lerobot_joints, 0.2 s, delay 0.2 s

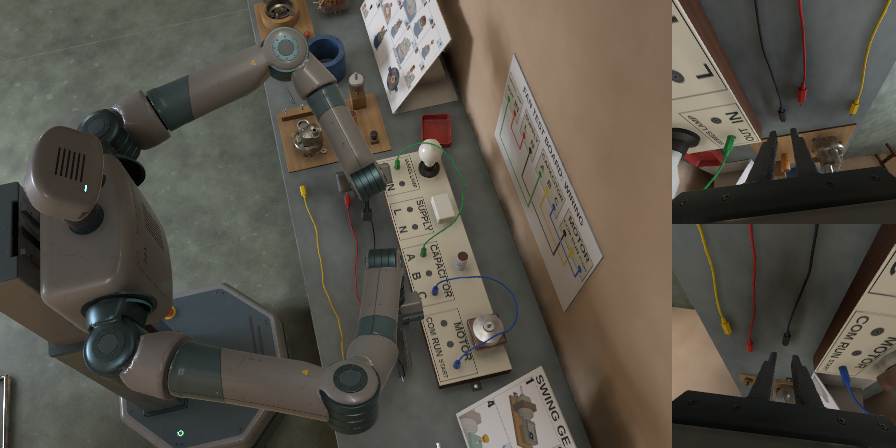R joints 94 28 -116 101 79 -100 -16, 591 -287 65, -1 -59 -81, 100 -2 0, 27. L joints 95 19 -117 94 82 -99 -17, 612 221 66, 2 59 -81, -100 3 0, 25. Torso joints 666. Base. Camera 483 -669 1555, 2 45 -89, 98 -21 -8
{"right_j1.pos": 94.5, "right_j2.pos": 28.1, "right_j3.pos": -116.3, "right_j4.pos": 100.6, "right_j5.pos": 79.2, "right_j6.pos": -100.3, "right_j7.pos": -16.0, "right_grip.pos": 21, "left_j1.pos": 95.0, "left_j2.pos": 19.2, "left_j3.pos": -117.0, "left_j4.pos": 94.4, "left_j5.pos": 82.1, "left_j6.pos": -98.7, "left_j7.pos": -16.8, "left_grip.pos": 19, "t1.pos": 665.5, "forward.pos": 0.0, "left.pos": 0.0, "turn_left.pos": 0.0}

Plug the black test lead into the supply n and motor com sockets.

{"right_j1.pos": 90.4, "right_j2.pos": 27.0, "right_j3.pos": -116.9, "right_j4.pos": 97.0, "right_j5.pos": 77.4, "right_j6.pos": -98.4, "right_j7.pos": -14.7, "right_grip.pos": 17, "left_j1.pos": 91.0, "left_j2.pos": 18.4, "left_j3.pos": -117.8, "left_j4.pos": 91.4, "left_j5.pos": 80.0, "left_j6.pos": -96.8, "left_j7.pos": -15.1, "left_grip.pos": 17, "t1.pos": 665.6, "forward.pos": -0.1, "left.pos": 0.0, "turn_left.pos": 0.0}
